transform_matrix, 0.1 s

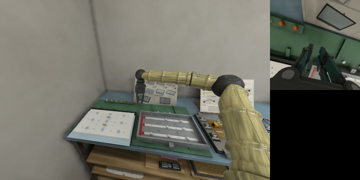R 789 -145 99, 0 0 -100, -28 -96 0, 22. Base. Head -8 27. Camera 141 -13 543, 88 -12 -46, -13 -99 0
matrix: 0.961 -0.277 0.001 0.789 -0.277 -0.961 0.002 -0.145 0.000 -0.002 -1.000 0.099; gripper: 0.022
base: 0.000 0.000 0.000
head: -0.135 0.477

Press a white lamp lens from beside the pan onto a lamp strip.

matrix: 0.961 -0.276 -0.008 0.764 -0.276 -0.961 0.000 -0.192 -0.008 0.002 -1.000 0.092
